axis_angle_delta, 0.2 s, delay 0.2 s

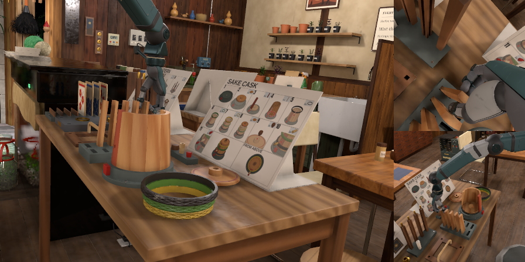R 484 466 153, -58 -18 -80, 76 23 -60, 12, tips 16 45 123, 23 71 99, 5 74 105. Base. Camera 360 -691 323, 26 94 -20, 96 -25 9

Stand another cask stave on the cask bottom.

position: -0.1 -0.1 -0.4; rotation: 0.05 -0.07 1.00 0.5; gripper: 1.3; thumb: 0.0 0.0 0.0; index: 0.0 -0.1 0.0; middle: 0.0 0.0 0.0
